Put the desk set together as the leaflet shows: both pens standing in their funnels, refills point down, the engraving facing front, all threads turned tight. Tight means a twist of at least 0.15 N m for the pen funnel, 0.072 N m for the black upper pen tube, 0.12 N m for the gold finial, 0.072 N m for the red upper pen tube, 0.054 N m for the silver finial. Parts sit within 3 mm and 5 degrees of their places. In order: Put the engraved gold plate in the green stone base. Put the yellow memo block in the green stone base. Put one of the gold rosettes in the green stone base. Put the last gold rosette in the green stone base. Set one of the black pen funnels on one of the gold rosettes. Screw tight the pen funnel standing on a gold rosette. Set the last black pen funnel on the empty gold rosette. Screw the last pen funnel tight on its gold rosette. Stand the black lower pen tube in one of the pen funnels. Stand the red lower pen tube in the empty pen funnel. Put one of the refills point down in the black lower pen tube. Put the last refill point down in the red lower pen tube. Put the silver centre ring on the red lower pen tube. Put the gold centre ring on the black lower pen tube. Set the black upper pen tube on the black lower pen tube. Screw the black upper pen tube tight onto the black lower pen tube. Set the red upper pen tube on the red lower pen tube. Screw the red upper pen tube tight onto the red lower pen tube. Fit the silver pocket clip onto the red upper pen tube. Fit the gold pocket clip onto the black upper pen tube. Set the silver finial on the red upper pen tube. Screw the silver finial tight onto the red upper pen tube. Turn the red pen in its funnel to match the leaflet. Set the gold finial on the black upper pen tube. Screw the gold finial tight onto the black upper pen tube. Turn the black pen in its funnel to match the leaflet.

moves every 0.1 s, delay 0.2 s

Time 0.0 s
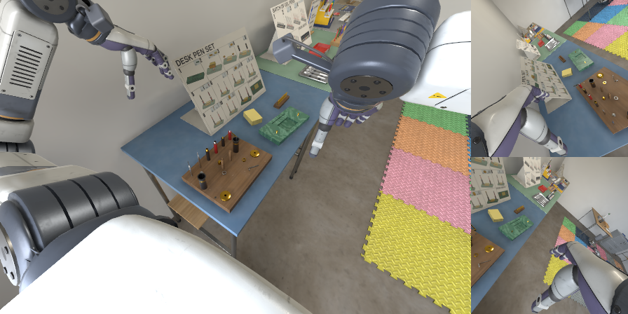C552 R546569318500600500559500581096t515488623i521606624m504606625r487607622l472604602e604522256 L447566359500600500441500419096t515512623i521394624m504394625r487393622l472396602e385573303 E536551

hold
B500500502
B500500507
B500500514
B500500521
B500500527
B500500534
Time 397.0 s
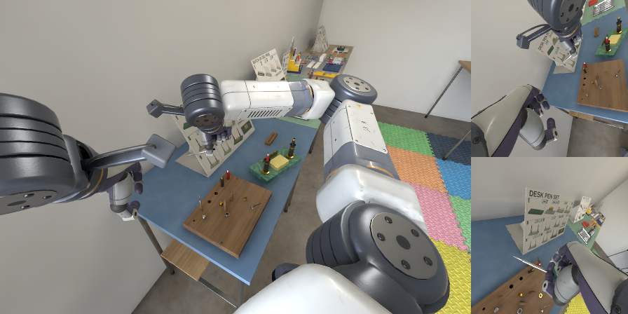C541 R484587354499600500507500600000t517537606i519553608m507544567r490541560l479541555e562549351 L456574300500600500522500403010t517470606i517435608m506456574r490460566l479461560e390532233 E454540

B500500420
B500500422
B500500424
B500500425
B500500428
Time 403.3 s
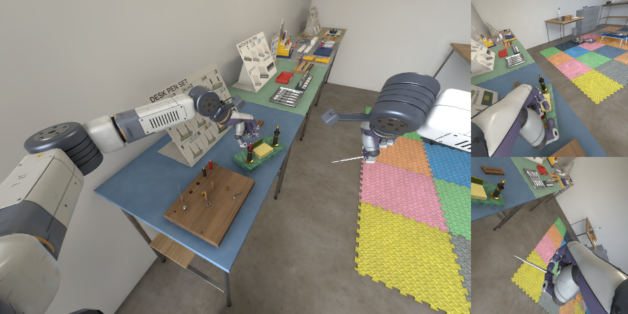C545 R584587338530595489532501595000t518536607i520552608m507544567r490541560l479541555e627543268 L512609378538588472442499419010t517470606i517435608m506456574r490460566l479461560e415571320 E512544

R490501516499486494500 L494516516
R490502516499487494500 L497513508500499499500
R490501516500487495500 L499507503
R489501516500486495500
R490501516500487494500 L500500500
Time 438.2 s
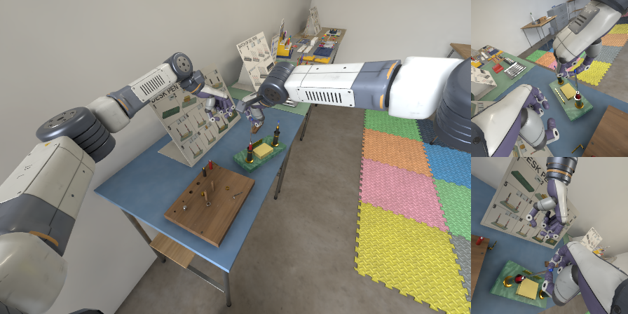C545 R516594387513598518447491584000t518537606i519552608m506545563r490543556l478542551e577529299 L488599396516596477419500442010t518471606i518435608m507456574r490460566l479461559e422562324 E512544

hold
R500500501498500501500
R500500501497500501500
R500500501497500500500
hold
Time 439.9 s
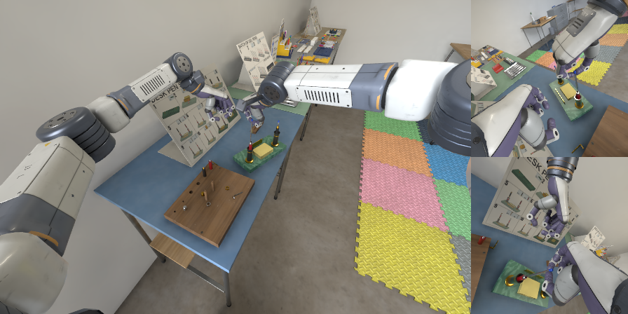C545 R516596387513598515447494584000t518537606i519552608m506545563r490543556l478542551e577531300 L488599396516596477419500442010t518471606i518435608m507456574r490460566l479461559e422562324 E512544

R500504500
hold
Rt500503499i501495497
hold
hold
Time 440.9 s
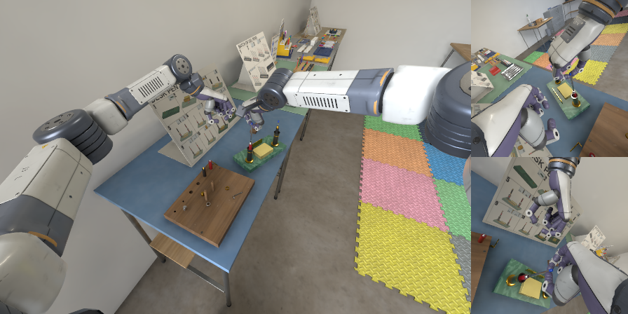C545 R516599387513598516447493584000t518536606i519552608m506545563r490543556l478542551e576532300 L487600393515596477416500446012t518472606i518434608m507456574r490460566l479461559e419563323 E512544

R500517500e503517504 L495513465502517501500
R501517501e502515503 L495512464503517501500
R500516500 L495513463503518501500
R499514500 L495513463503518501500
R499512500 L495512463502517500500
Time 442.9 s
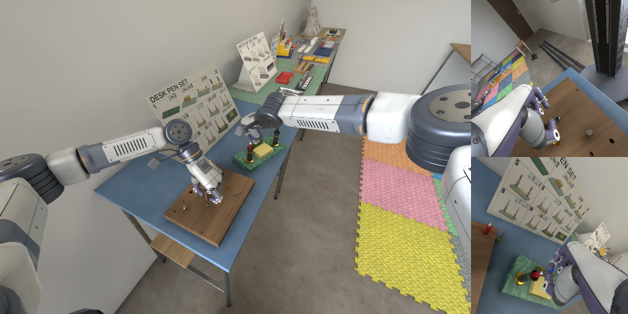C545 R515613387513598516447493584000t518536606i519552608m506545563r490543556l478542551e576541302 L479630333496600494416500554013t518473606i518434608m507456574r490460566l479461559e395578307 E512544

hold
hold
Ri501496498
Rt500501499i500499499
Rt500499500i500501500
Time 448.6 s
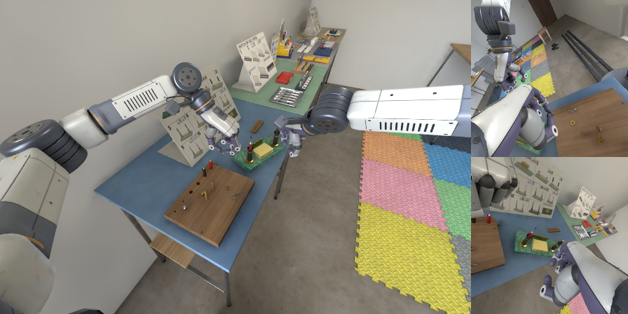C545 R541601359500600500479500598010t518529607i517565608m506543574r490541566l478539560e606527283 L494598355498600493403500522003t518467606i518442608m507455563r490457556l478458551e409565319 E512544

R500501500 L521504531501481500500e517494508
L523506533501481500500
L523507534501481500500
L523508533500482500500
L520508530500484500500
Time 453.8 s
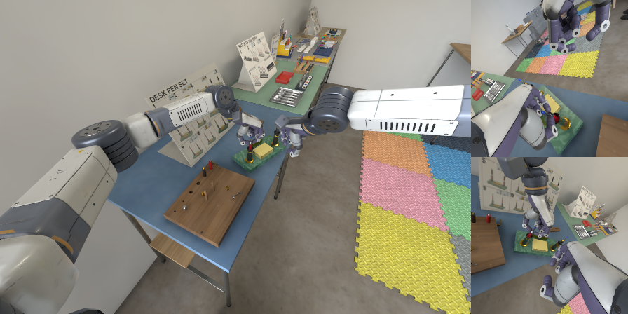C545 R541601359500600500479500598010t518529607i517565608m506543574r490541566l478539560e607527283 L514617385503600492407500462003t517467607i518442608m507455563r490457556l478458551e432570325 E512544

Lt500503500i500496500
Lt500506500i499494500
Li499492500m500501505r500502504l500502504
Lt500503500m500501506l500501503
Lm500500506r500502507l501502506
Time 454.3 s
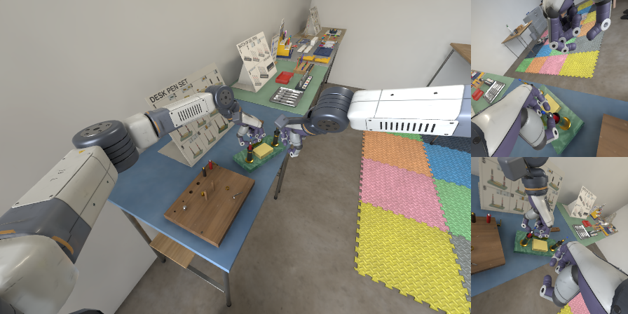C545 R541601359500600500479500598010t518529607i517565608m506543574r490541566l478539560e607527283 L514618385503600492407500462011t517472607i518437608m507455564r490457556l478458551e432570325 E512544

Lm499500506r500500504
Lm499500505r500500503l500500503
Lm500501504r500500502l500500502
Ll500500502
Lm500500501r500500502
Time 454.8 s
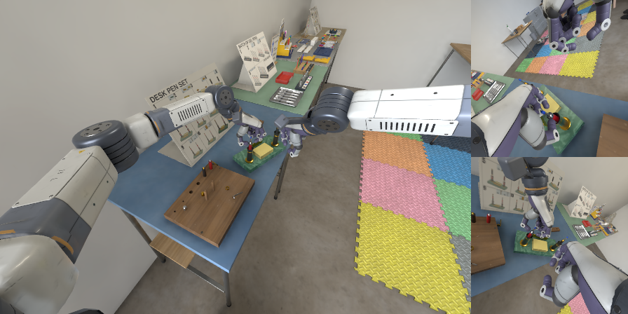C545 R541601359500600500479500598010t518529607i517565608m506543574r490541566l478539560e607527283 L514617385503600492407500462013t517473607i517433608m506456572r490459563l478460557e432570325 E512544

L500498500
L500488500r500500502
L499478499500501500500r500501501l501501501
L496474496500504500500
L492478493500508500500e493488500
L487487490500513500500
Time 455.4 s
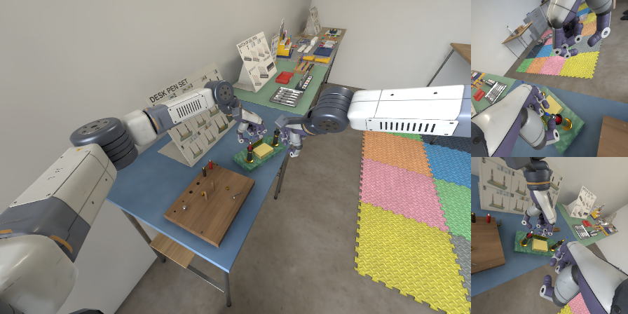C545 R541601359500600500479500598010t518529607i517565608m506543574r490541566l478539560e607527283 L514613385503600492407500463013t517473607i517433608m506456574r490459566l478460559e431568326 E512544

L483496487500517500500
L481501484500519500500
L480501484500520500500
L480501484500520500500
L481500485499519500500
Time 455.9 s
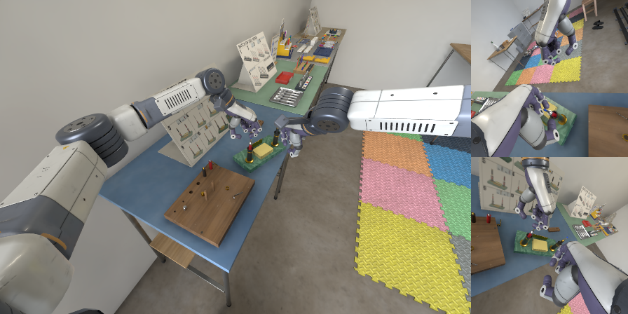C545 R541601359500600500479500598010t518529607i517565608m506543574r490541566l478539560e607527283 L506607378501600493400500491013t517473607i517433608m506456574r490460566l479461560e425567324 E512544

L481500485499519500500
L481501484500519500500
L481501484500519501500
L481500484500519501500e494497499
L481500485499519500500e494498498
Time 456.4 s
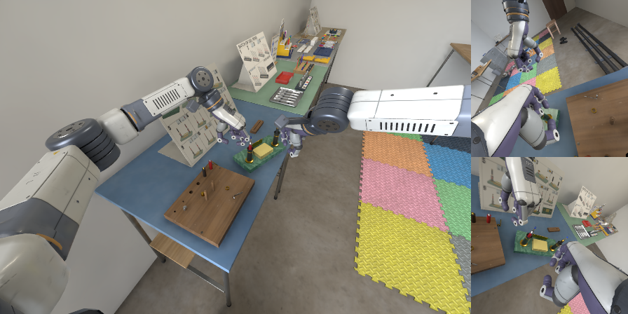C545 R541601359500600500479500598010t518529607i517565608m506543574r490541566l478539560e607527283 L495607370498600493404500527013t517473607i517433608m506456574r490460566l479461560e421568323 E512544

L481501485499519500500e494499498
L481501484500519500500
L481500484500519500500
L481500484499519500500
L481501485499519501500
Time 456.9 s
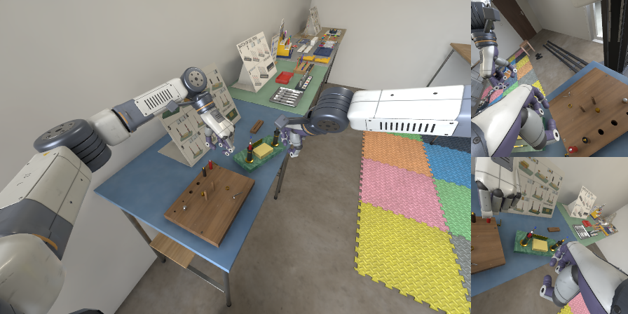C545 R541601359500600500479500598010t518529607i517565608m506543574r490541566l478539560e607527283 L485607361496600495419500559013t517473607i517433608m506456574r490460566l479461560e416568321 E512544

L481501485500519501500
L480500484500519500500
L480500484500519500500
L481500484500519500500e490491497
L482501485499518500500e489485497
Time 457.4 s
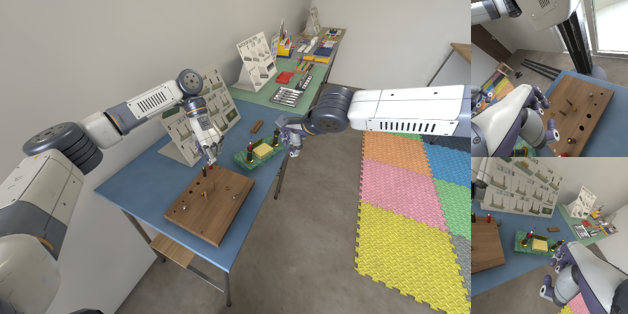C545 R541601359500600500479500598010t518529607i517565608m506543574r490541566l478539560e607527283 L474607353494600496445500584013t517473607i517433608m506456574r490460566l479461560e412568319 E512544

L484500487499516500500e491488497
L487500490500513500500e492490497
L490500492500510501500e495493498
L494500495e496496498
L498500499499502500500
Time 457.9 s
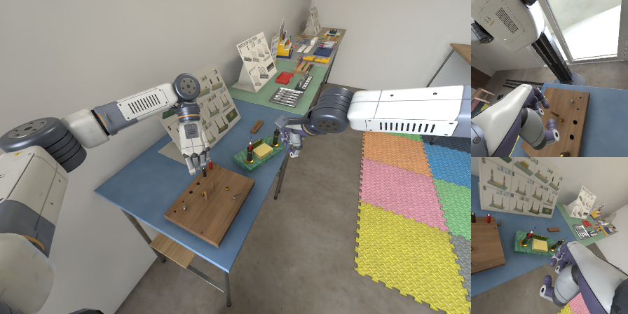C545 R541601359500600500479500598010t518529607i517565608m506543574r490541566l478539560e607527284 L466607346494600499472500596013t517473607i517433608m506456574r490460566l479461560e407562318 E512544

hold
L501500500500500500500
hold
L500500500
B500500498
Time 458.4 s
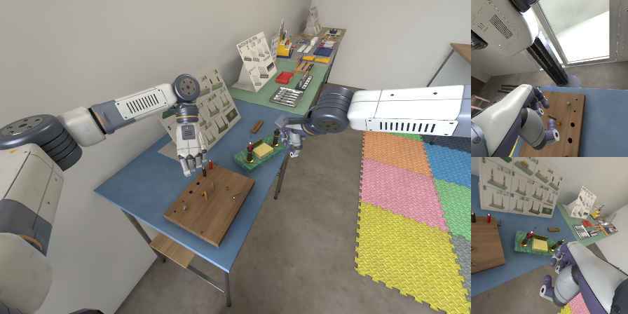C545 R541601359500600500479500598010t518529607i517565608m506543574r490541566l478539560e607527283 L465608345493600498476500597013t517473607i517433608m506456574r490460566l479461560e407562318 E512544

B500500489
B500500472
B500500455
B500500445
B500500445
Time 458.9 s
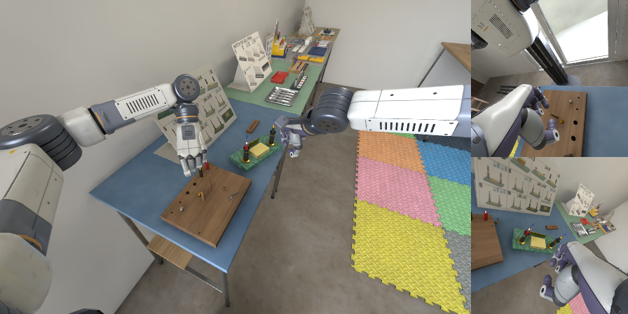C545 R541601359500600500479500598010t518529607i517565608m506543574r490541566l478539560e609527281 L465608345493600498475500597013t517473607i517433608m506456574r490460566l479461560e410562320 E512544

B500500455
B500500471
hold
hold
hold
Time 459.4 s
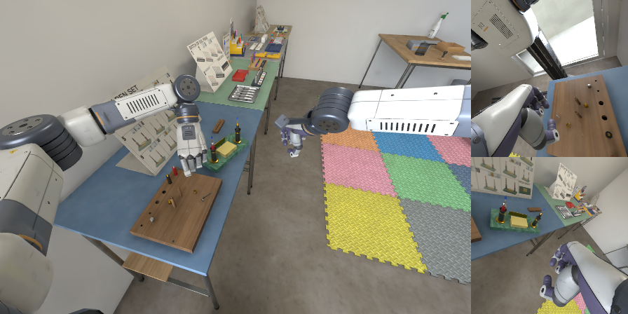C545 R541601359500600500479500598010t518529607i517565608m506543574r490541566l478539560e606527284 L465607345493600498475500597013t517473607i517433608m506456574r490460566l479461560e406562318 E512544

hold
hold
R498501505500503503500t500496500i500503500 L501510500e500499500
R494503510499506506500 L500521500e500500500
R491505515498508508500 L500529500e502504501
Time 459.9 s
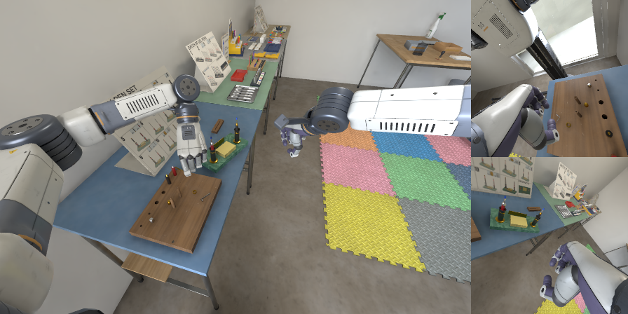C545 R541601360499600500479500598010t518529607i517565608m506543574r490541566l478539560e606527284 L465608345493600498475500597013t517473607i517433608m506456574r490460566l479461560e407562318 E512544

R490506518499510510500 L501533500
R489506520499512512500 L501533500
R488506521500513513500 L501530499
R488507521500513514500 L501523499
R488507520501513514500 L500515500
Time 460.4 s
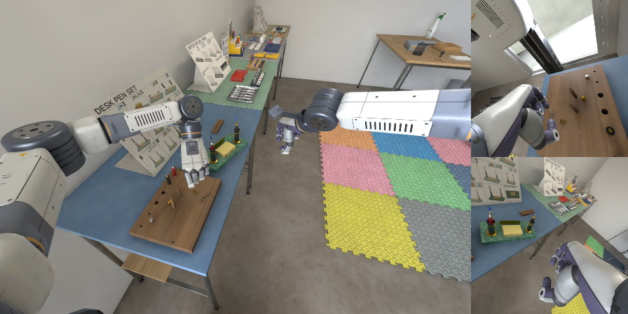C545 R535604368481598499497500600015t518525607i517568608m506543574r490541566l478539560e602534289 L465624345493600498475500597013t517473607i517433608m506456574r490460566l479461560e408567318 E512544

R488507520502513513500 L500507500
R487507521503513513500
R487507520503513512500e489514509
R487508520503513513500e488514509 L500500500
R487507520504513513500e490519508
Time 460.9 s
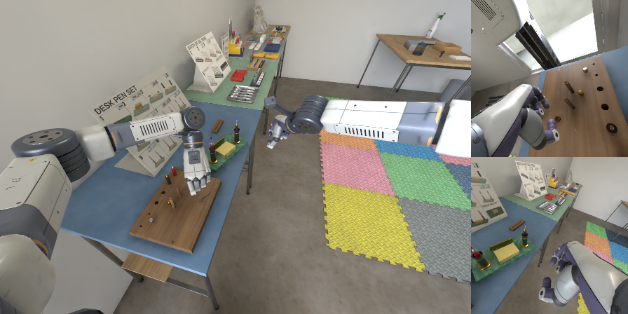C545 R527608380458591509521500598015t518525607i517568608m506543574r490541566l478539560e597542294 L465630345493600498475500597013t517473607i517433608m506456574r490460566l479461560e408569318 E512544

R487507520505513512500e490524508
R487508520506513512500e488524508
R487508519506513512500 Le499496500
R487508519507514512500
R486508520507514511500
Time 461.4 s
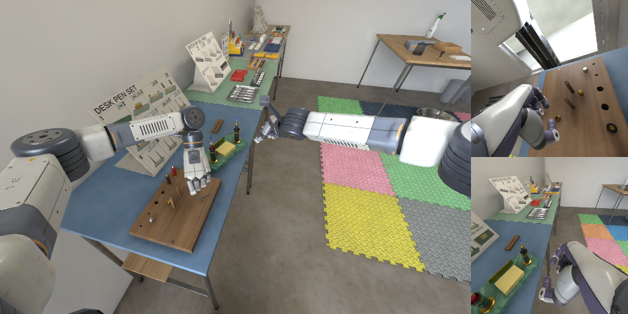C545 R520610390444579525542500591015t518525607i517568608m506543574r490541566l478539560e593551298 L465629345493600498475500597013t517473607i517433608m506456574r490460566l479461560e408569318 E512544

R486509520508513511500
R486508520509513511500
R486508519509513510500
R485507518509513509500e470537501
R487507516508511508500e471537498
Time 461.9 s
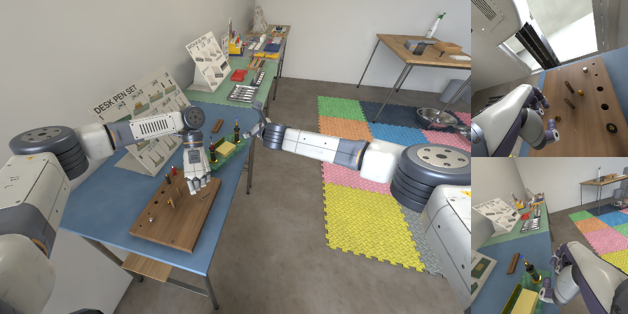C545 R512614403438560551564500577015t518525607i517568608m506543574r490541566l478539560e580570301 L465629345493600498475500597013t517473607i517433608m506456574r490460566l479461560e408568318 E512544

R490507513507510507500e472531497
R493504510505507505500e477521498
R495503507504505503500e482514498
R498502504e490508499
hold
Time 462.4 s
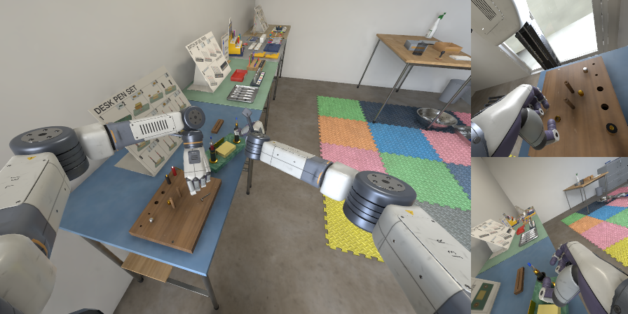C545 R507617411442545568576500565015t518525607i517568608m506543574r490541566l478539560e567584300 L465630345493600498475500597013t517473607i517433608m506456574r490460566l479461560e408568318 E512544

hold
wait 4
R499500500
hold
hold
hold
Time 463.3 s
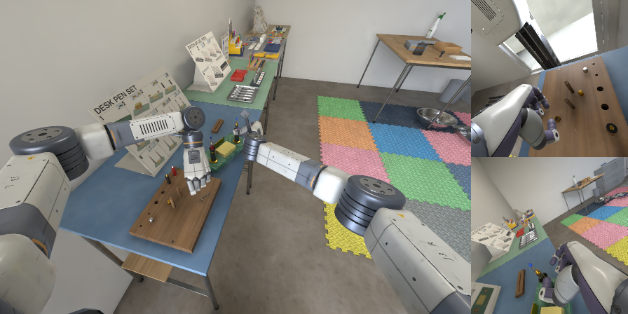C545 R506617412443544569577500564015t518525607i517568608m506543574r490541566l478539560e566585300 L465629345493600498475500597013t517473607i517433608m506456574r490460566l479461560e408568318 E512544

L500507500
L499514500
L499516500
L499515500
L499514500
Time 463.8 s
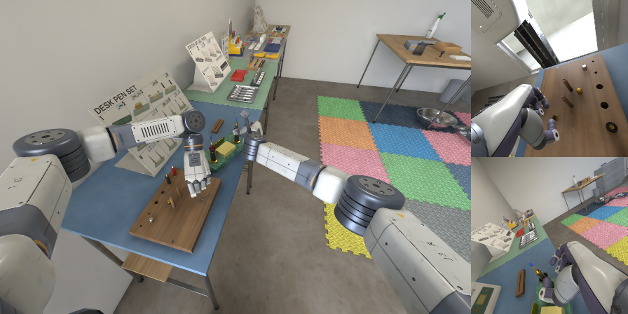C545 R506617412443544569577500564015t518525607i517568608m506543574r490541566l478539560e566585300 L465634345493600498475500597013t517473607i517433608m506456574r490460566l479461560e409570318 E512544

L500511500
L500506500
hold
hold
Lt500495500i500505500
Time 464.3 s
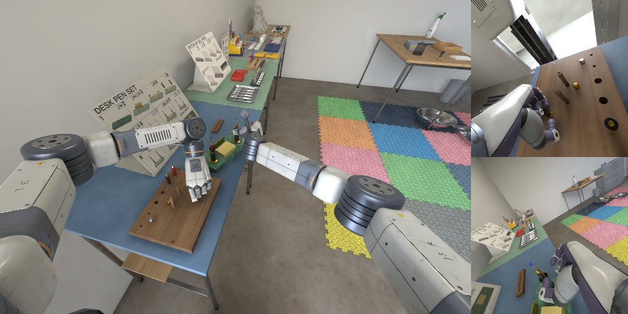C545 R506617412443544569577500564015t518525607i517568608m506543574r490541566l478539560e566585300 L465639345493600498475500597013t517473607i517433608m506456574r490460566l479461560e410573318 E512544

hold
Li500505500
Li501506500
Lt500499500i501506500
Lt500503500i501506500
Lt500504500i500506500
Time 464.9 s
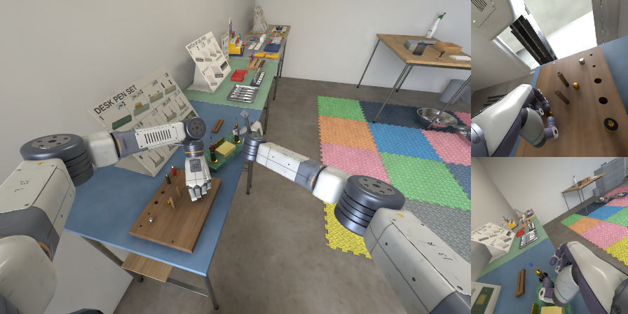C545 R506617412443544569577500564015t518525607i517568608m506543574r490541566l478539560e566585300 L465639345493600498475500597004t517468607i518441608m506456574r490460566l479461560e409573318 E512544

Li500506499
Lt500499500i500501499
Lt501495499i501502498m500500499r500500499l500500499
Lt501494498m500500497r500500497l500500497
Li500504498
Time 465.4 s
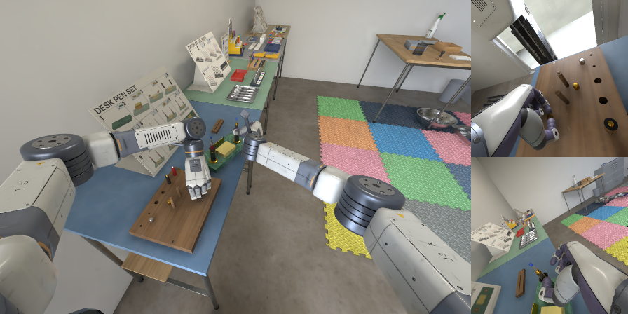C545 R506617412443544569577500564015t518525607i517568608m506543574r490541566l478539560e566585300 L465639345493600498475500597004t517470607i519445608m506456574r490460566l479461559e409573318 E512544

Lt499498498i500505497m500500497r500500497l501500497
Lm500500497r500500497l501499497
Lt499499499i501504498m500500497
Lr499499498l500499499
hold
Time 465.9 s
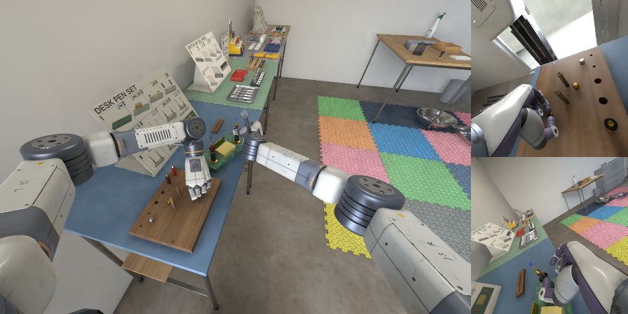C545 R506617412443544569577500564015t518525607i517568608m506543574r490541566l478539560e566585300 L465639345493600498475500597003t518468607i518444608m506456569r491460561l479461555e409572318 E512544

L500494500
L500483500
L501469502
L503459506e500481503
L508456513500499500500e507479506
